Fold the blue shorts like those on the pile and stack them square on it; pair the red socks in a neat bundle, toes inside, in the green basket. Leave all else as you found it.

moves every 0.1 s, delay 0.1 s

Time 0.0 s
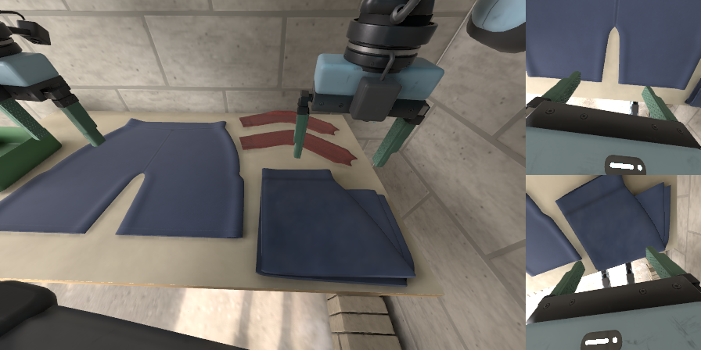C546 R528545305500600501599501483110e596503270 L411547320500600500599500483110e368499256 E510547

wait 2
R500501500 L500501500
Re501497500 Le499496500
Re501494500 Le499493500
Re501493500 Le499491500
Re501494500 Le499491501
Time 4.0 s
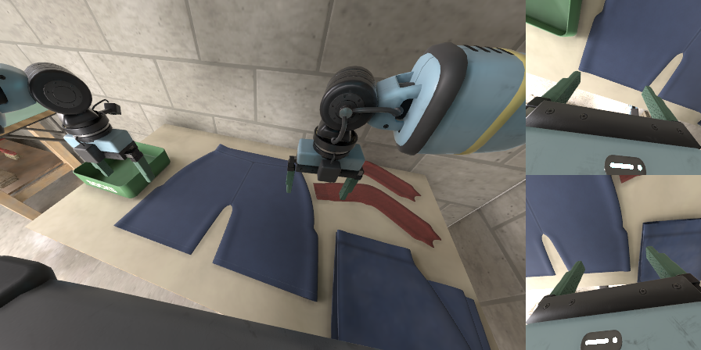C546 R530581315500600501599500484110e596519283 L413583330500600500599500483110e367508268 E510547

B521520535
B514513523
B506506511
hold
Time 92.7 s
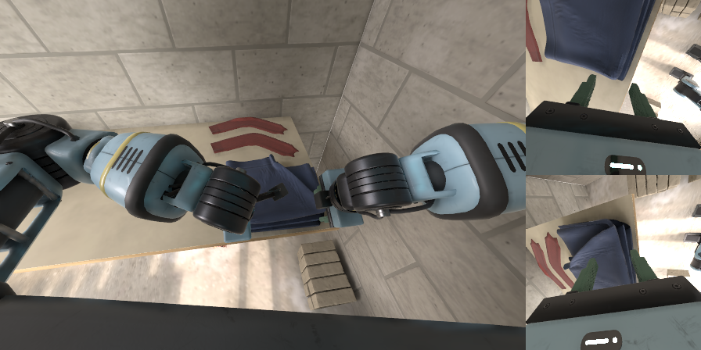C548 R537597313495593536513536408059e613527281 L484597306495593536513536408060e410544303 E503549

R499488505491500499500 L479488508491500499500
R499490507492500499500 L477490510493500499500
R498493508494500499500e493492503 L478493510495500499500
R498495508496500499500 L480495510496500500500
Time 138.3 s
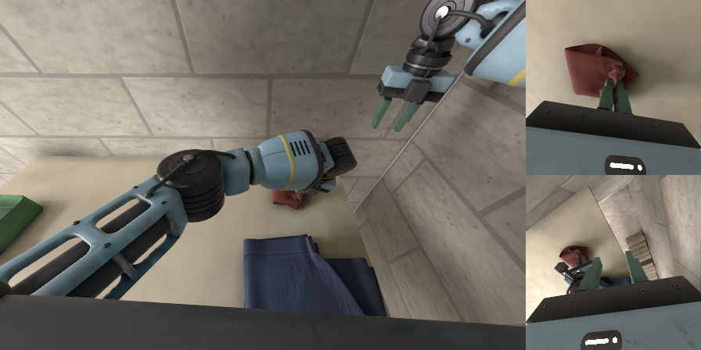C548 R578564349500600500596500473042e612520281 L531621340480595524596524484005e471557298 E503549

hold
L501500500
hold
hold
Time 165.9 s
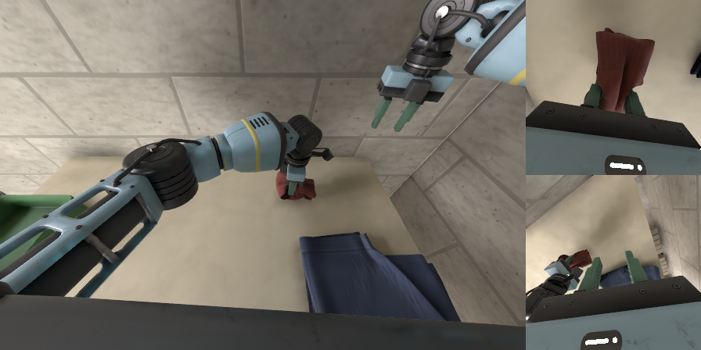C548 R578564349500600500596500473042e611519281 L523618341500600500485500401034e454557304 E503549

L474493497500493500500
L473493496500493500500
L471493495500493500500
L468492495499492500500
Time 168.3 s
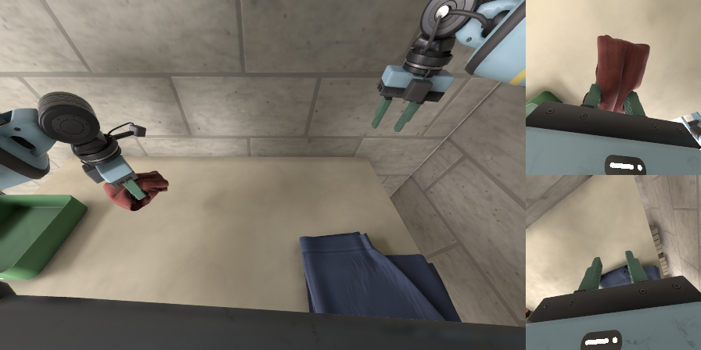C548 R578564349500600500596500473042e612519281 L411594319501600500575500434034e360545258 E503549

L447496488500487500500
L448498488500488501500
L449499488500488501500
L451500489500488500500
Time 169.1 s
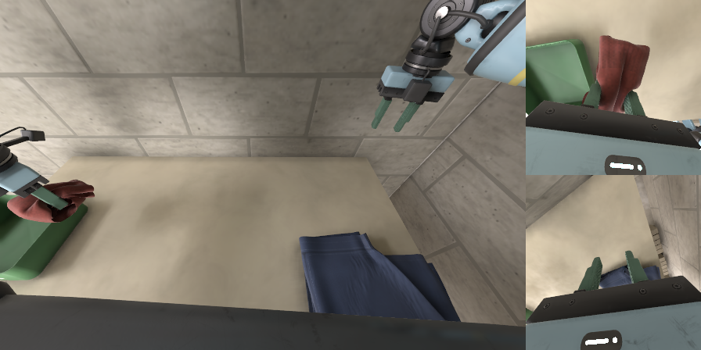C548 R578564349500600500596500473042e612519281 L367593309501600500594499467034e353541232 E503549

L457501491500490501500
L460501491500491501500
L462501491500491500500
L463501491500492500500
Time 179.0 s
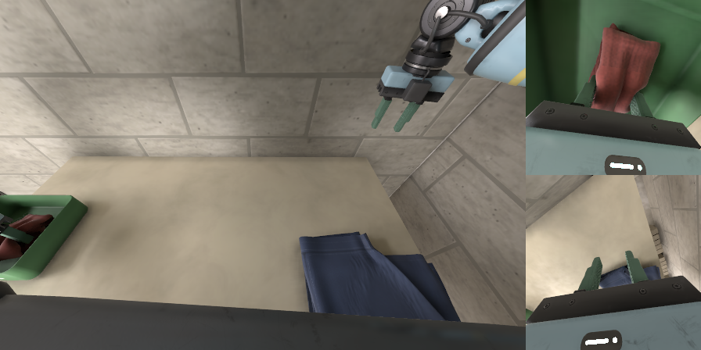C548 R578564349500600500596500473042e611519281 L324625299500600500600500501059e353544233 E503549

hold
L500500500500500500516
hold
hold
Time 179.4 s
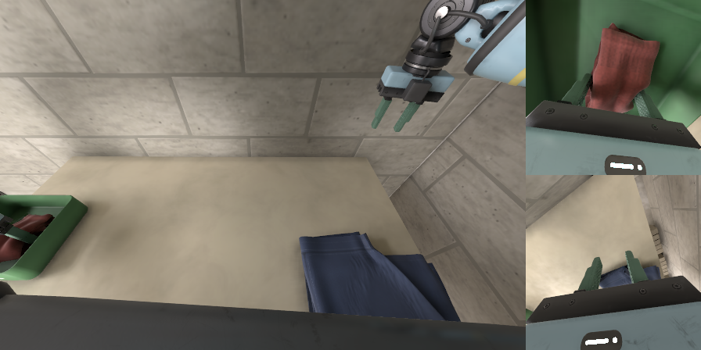C548 R578564349500600500596500473042e611519281 L324625299500600500600500501076e353544233 E503549

hold
L500500500500500500517
hold
hold
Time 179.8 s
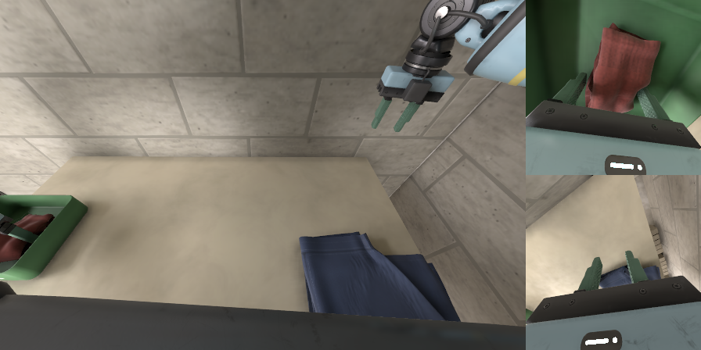C548 R578564349500600500596500473042e611519281 L324625299500600500600500501093e353544233 E503549

hold
L500500500500500500516
hold
hold
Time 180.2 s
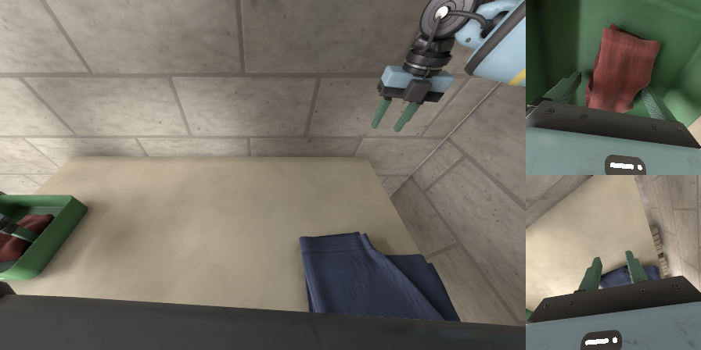C548 R578564349500600500596500473042e611519281 L324625299500600500600500501109e353544233 E503549

hold
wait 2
L500490500
L500479500
L500470500
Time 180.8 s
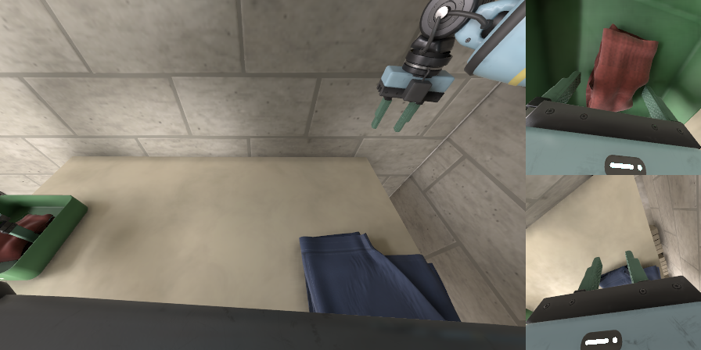C548 R578564349500600500596500473042e612519281 L324621299500600500600500501109e353542232 E503549

L501466500
L500464500
L500465500
L500470499
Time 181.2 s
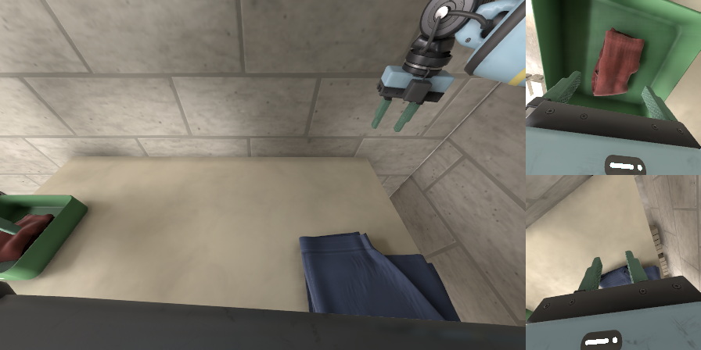C548 R578564349500600500596500473042e611519281 L324606300500600500600500501109e353540229 E503549

L500476500
L500486500
hold
hold
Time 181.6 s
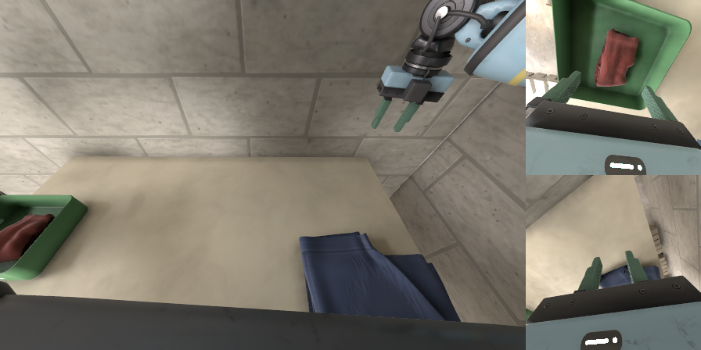C548 R578564349500600500596500473042e611519281 L324599299500600500600500501109e353539228 E503549

hold
hold
R500500500500500500516 L509490499500502500500
R500500500500500500534 L518480498500503500500
L526474496500503500500e499499488
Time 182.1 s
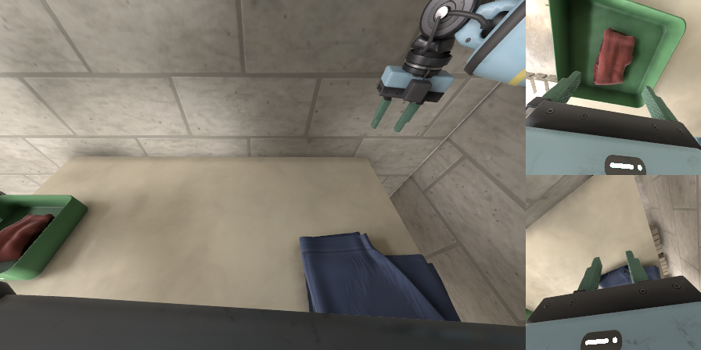C548 R578564349500600500596500473058e612519281 L328595299500600500600500498109e353538226 E503549

R500500500500500500530 L532474495500504500500e500498487
R500500500 L538475495500505500500
R500500500500500500512 L542478495499505500500
L548480496499505500500
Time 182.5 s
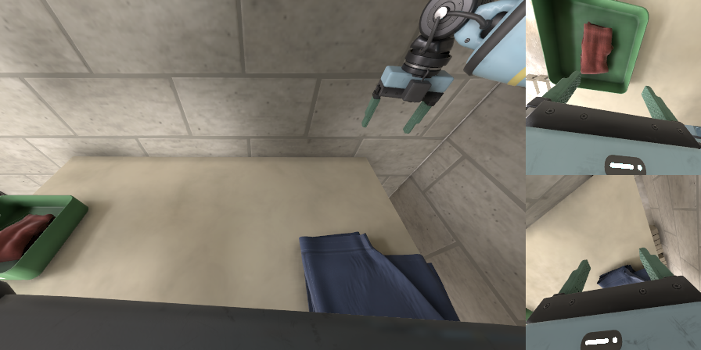C548 R578564350500600500596500473099e611520281 L344584297500600500600500492109e353537221 E503549

R500500500500500500507 L551480496500506499500
L552482497500507499500
R500500500500500500503 L552485498500506499500
L551490499500506499500
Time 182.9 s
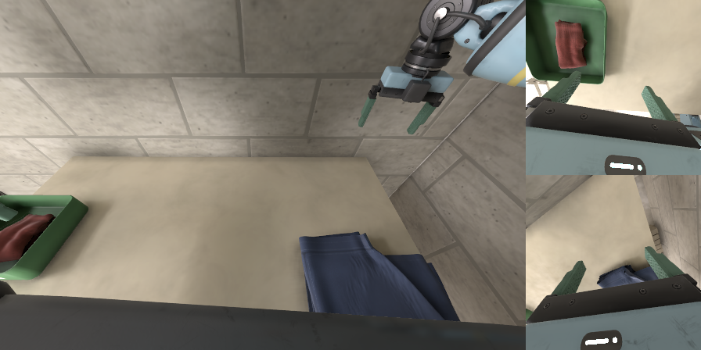C548 R578564349500600500596500473109e611519281 L366577296500600500598500483109e353536221 E503549

L547493499499506500500
L542496500499505500500
L534498500500504499500
L520499500
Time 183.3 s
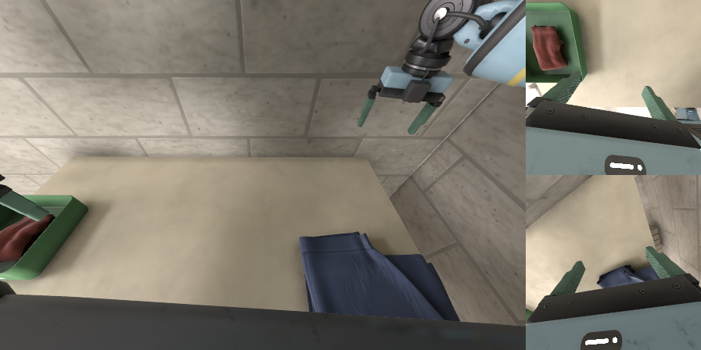C548 R578565349500600499596500473109e611519281 L384574296500600500597500475109e353538227 E503549

hold
hold
hold
L500500500
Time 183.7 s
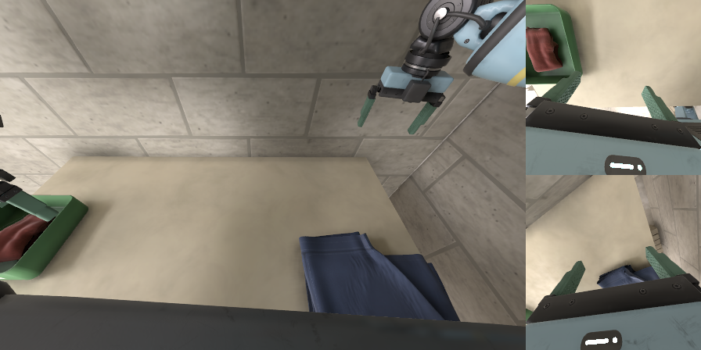C548 R578564349500600500596500473109e611520281 L386574296500600500597500475109e353538228 E503549

hold
hold
hold
hold
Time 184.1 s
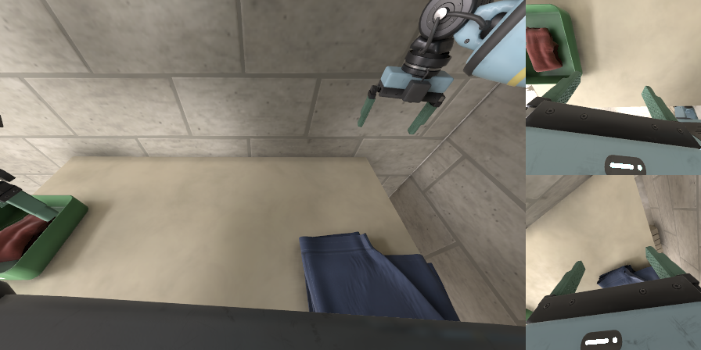C548 R578565349500600500596500473109e611520281 L386574296500600500597500475109e353538228 E503549

hold
hold
hold
hold
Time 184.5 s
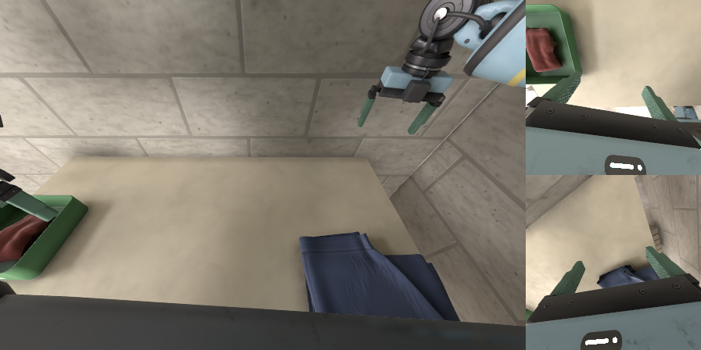C548 R578565349500600500596500473109e611520281 L386574296500600500597500475109e353538228 E503549

done
